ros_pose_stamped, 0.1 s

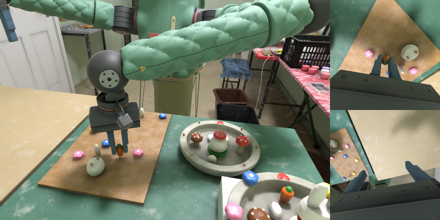R 755 -303 296, 0 0 -100, 0 -100 0, 110. L 820 60 47, 0 0 -100, 48 -88 0, 18. Camera 1185 274 406, -83 -21 -51, -25 97 1
right_pose: {position: {x: 0.7547, y: -0.3028, z: 0.2959}, orientation: {x: 1.000, y: 0.000, z: -0.001, w: 0.000}}
right_gripper: {position: 0.1100}
left_pose: {position: {x: 0.8203, y: 0.0599, z: 0.0470}, orientation: {x: 0.968, y: 0.249, z: 0.000, w: 0.000}}
left_gripper: {position: 0.0183}

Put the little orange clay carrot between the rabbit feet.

right_pose: {position: {x: 0.7548, y: -0.3025, z: 0.2956}, orientation: {x: 1.000, y: 0.000, z: -0.001, w: 0.001}}
left_pose: {position: {x: 0.8032, y: 0.0852, z: 0.0605}, orientation: {x: 0.972, y: 0.234, z: -0.001, w: 0.000}}
left_gripper: {position: 0.0123}
